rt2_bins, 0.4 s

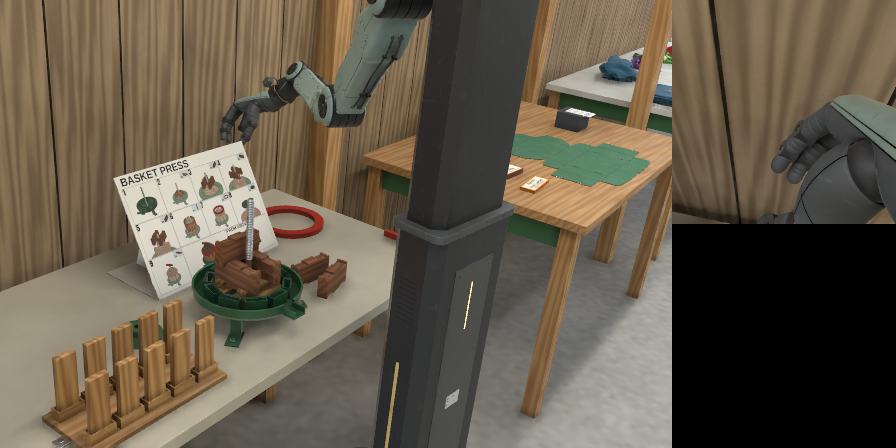R 745 -150 233, 1 50 -87, 100 -1 0, 42, tips 19 25 149, 31 86 150, 8 87 150, -13 48 80. Base. Camera -870 1188 930, 61 -68 -41, -72 -69 8

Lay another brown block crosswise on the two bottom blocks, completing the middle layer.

0 128 128 95 128 128 128 162 128 128 128 128 128 128 128 128 128 128 128 128 128 128 128
